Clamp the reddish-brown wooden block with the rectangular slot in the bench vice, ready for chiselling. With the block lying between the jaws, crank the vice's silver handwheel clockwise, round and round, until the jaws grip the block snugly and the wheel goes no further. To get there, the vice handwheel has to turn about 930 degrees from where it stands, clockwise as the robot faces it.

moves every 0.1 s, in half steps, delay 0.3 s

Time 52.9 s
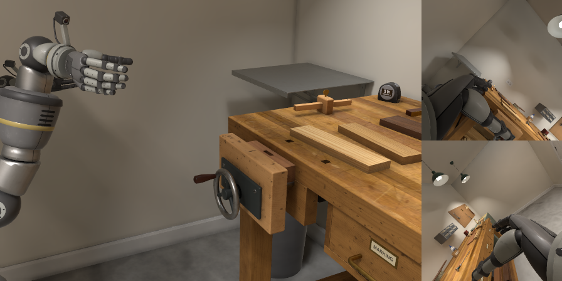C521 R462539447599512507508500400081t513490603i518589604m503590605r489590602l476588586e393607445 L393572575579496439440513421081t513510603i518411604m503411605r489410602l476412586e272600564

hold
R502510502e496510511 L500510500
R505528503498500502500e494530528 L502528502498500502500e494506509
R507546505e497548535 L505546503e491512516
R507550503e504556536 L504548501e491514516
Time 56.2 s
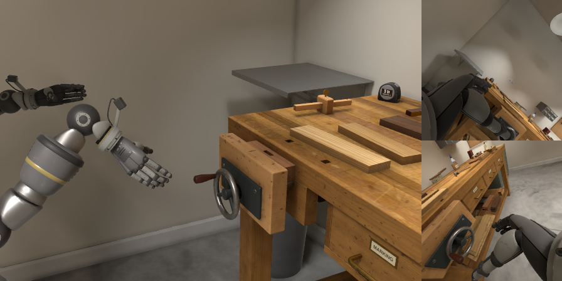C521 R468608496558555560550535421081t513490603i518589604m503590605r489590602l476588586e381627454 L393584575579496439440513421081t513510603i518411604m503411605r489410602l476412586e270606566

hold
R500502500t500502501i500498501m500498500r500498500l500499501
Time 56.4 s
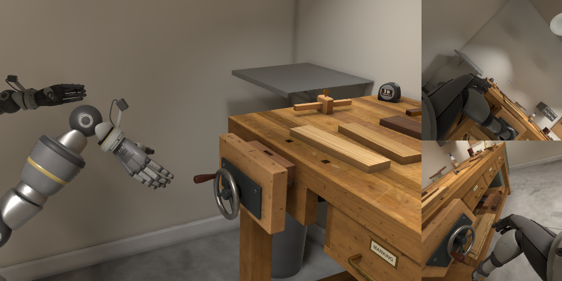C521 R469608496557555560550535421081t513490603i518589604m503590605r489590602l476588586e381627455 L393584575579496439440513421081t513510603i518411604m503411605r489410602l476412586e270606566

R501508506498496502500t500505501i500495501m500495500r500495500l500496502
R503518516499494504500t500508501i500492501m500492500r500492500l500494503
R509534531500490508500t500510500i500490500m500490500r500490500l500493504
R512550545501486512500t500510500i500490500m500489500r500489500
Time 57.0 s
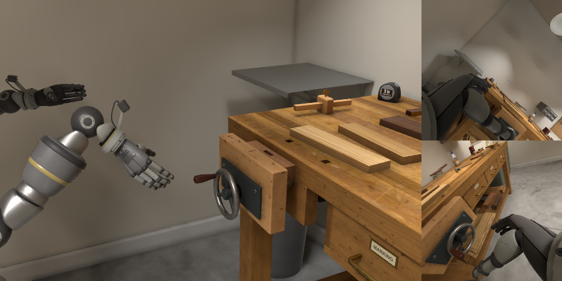C521 R469611499554557562551536422074t513496604i518582606m503583605r490583602l476583588e381627455 L393584575579496439440513421081t513510603i518411604m503411605r489410602l476412586e270606566

R519556551499480516500t500505500i500495500m500495500r500495500l500495501e494488557
R523554552499480516500t500505500i500496500m500496500r500496500l500496500e488482580
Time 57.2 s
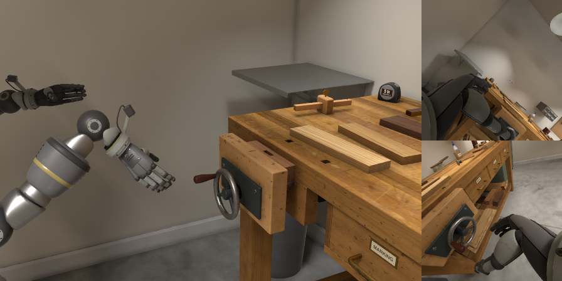C521 R470617504547559565554539425061t513502604i518576605m503577605r490576602l476579590e382626457 L393584575579496439440513421081t513510603i518411604m503411605r489410602l476412586e270606566

R527552551499480516500t500512500i500494500l500496500e496474587
R533548550500478518500t500501500i500499500r500499500l500499500e512464583
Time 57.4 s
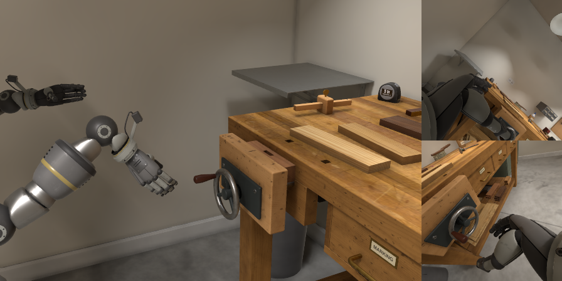C521 R472623510539562568557542429052t513507604i518572605m503570605r490570602l477575592e382625462 L393583575579496439440513421081t513510603i518411604m503411605r489410602l476412586e270606566

R539542551500478518500t500504500i500497500m500498500l500498500e531452577
R547536549500478518500t500497500i500501500m500499500e549446565
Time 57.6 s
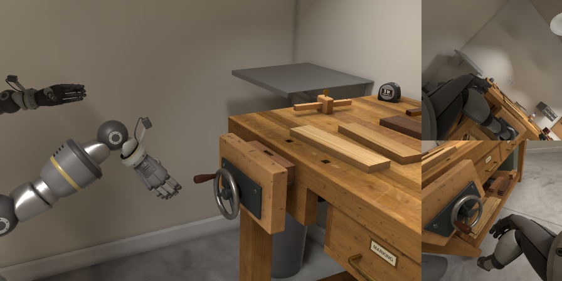C521 R474629516530564571559545433047t513510604i518569605m503569605r490569602l477572592e381622472 L393584575579496439440513421081t513510603i518411604m503411605r489410602l476412586e270606566

R550524541499482515500t500498500m500501500e558448543
R547512531500488508500i500501500m500501500e558456522
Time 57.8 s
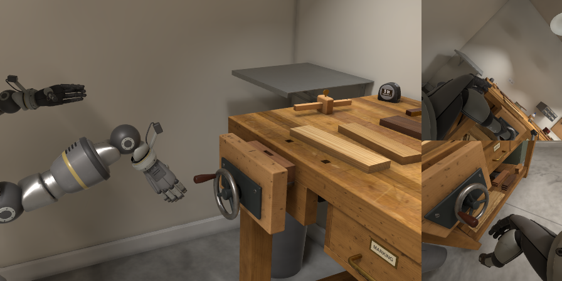C521 R478635521519566573561550439042t513513605i518567605m503568605r490568602l477571592e384617480 L393584575579496439440513421081t513510603i518411604m503411605r489410602l476412586e270606566

R541500520499496504500
R532500514
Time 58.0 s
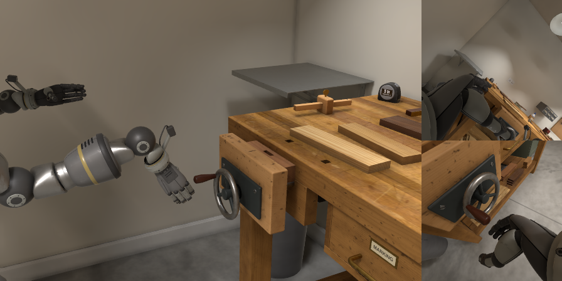C521 R482637525511567574562553443041t513513605i518567605m503567605r490568602l477570592e388614484 L393584575579496439440513421081t513510603i518411604m503411605r489410602l476412586e270606566

R522500510
R514500507
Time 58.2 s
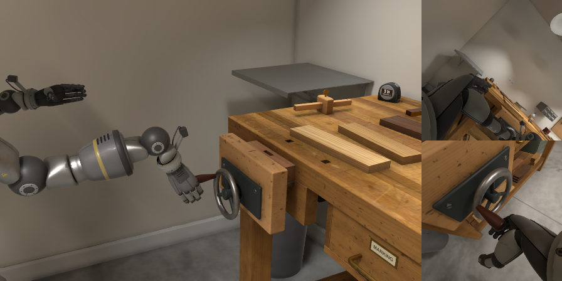C521 R488639530504567574563556446044t513511604i518568605m503568605r490568602l477570592e396607487 L393584575579496439440513421081t513510603i518411604m503411605r489410602l476412586e270606566

hold
R502500502 L500500500
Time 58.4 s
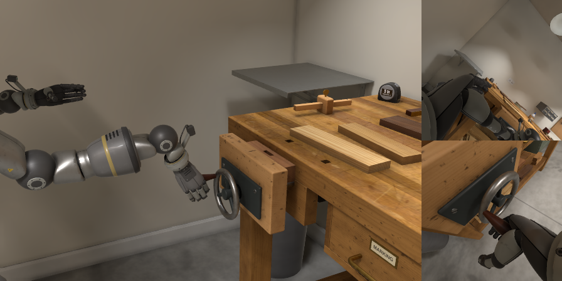C521 R491639531504567574563556446044t513511604i518568605m503568605r490568602l477570592e399606487 L393584575579496439440513421081t513510603i518411604m503411605r489410602l476412586e270606566

hold
hold
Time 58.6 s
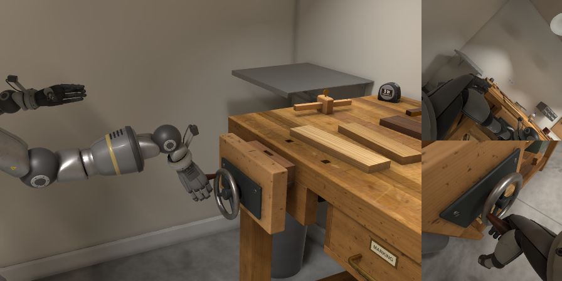C521 R492639531504567574563556446044t513511604i518568605m503568605r490568602l477570592e400605487 L393584575579496439440513421081t513510603i518411604m503411605r489410602l476412586e270606566

Ri500495500m500494500r500494500l500494500
Ri501491501m500489501r499488501l499483500
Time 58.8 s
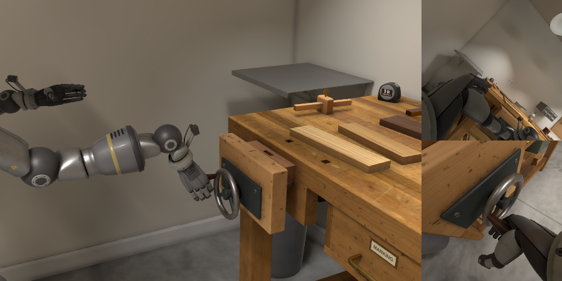C521 R492639531504567574563556446044t513511604i518568605m503568605r490568602l477570592e400605486 L393584575579496439440513421081t513510603i518411604m503411605r489410602l476412586e270606566

Ri501481496m500482494r499482496l499483500
Ri500482495m500483493r500482495l501484498
Ri499482494m501483492r502483493l504485496
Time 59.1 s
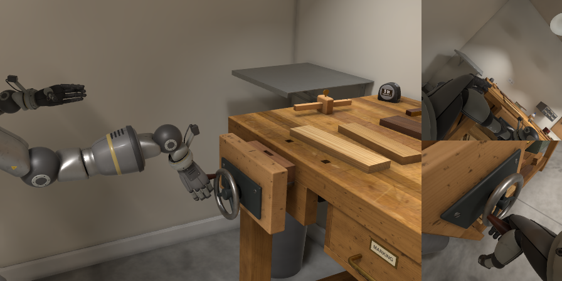C521 R492639531504567574563556446040t513511604i518564606m503563606r489563603l477563592e400605486 L393584575579496439440513421081t513510603i518411604m503411605r489410602l476412586e270606566

Ri499484492m501485490r502485491l505486495
Ri498485491m501486489r502486490l506487493
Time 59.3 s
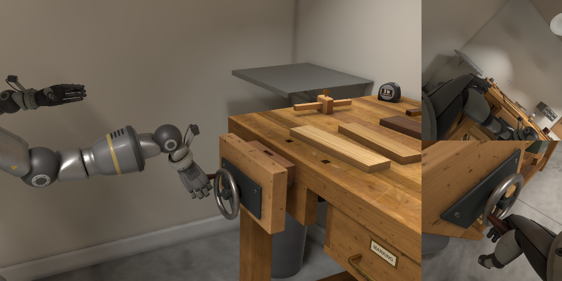C521 R492639531504567574563556446027t513511605i518550603m503551601r489551599l476552591e400605486 L393584575579496439440513421081t513510603i518411604m503411605r489410602l476412586e270606566

Ri498487490m500487488r502487489l505488492
Ri498487488m500489487r502488488l505489491
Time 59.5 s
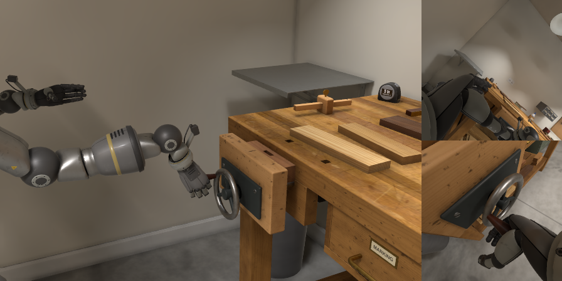C521 R492639531504567574563556446018t513511605i518541599m504541597r490541595l479542588e400605486 L393584575579496439440513421081t513510603i518411604m503411605r489410602l476412586e270606566

Ri499488487m500490486r501490487l504490490
Ri502489487m500493488r501491487l504492490
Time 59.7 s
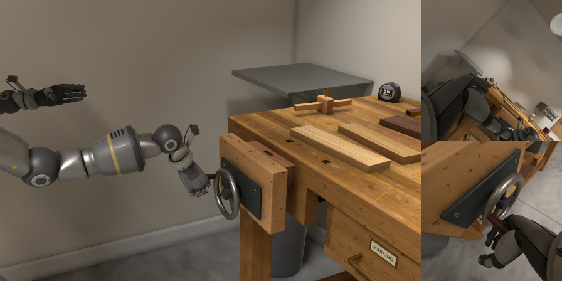C521 R492639531504567574563556446009t513511605i516532593m505533589r491532588l482535584e400605486 L393584575579496439440513421081t513510603i518411604m503411605r489410602l476412586e270606566

Ri503493489m500497490r501494488l503495492
Ri503496492m500500492r500497490l503497493
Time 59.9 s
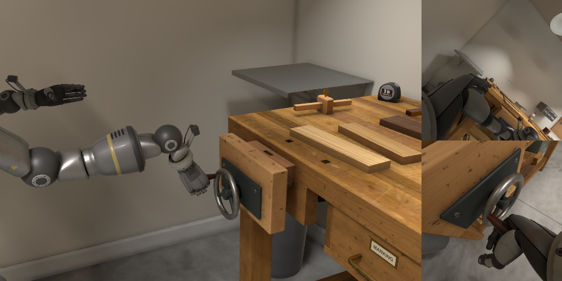C521 R493639531504567574563556446002t513511605i516525586m504526580r492525580l484528578e400605486 L393584575579496439440513421081t513510603i518411604m503411605r489410602l476412586e270606566

R500492498500500498500m500501494r500500493l503499494
R503488495m500502495r500501494l502500495
